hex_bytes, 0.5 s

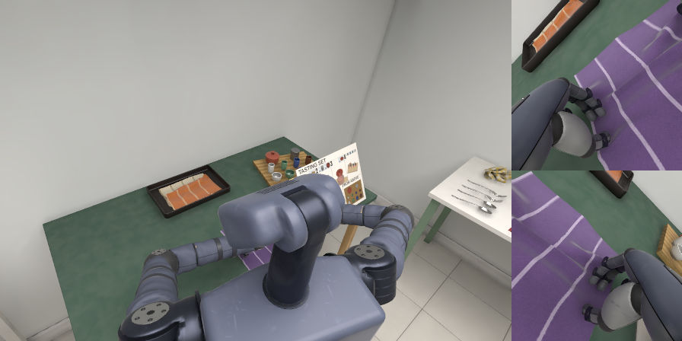R 167 945 850, -1 100 2, -63 -2 78, 27, tips 16 26 124, 24 69 125, 6 68 125, -10 40 66, -22 39 59. L 12 945 731, 0 100 1, 53 1 -85, 22, tips 15 -29 125, 24 -65 125, 6 -67 125, -10 -40 67, -22 -39 60. Base. Camera 1760, 4 59 80, 100 -7 0

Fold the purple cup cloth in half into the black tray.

7F58747C1800800800B057F38607F47F47F38008008008098008008008008008007FC7547C280D7F8801ADC8007C27EF8017F48008008008008008008008008008007FD8007FD
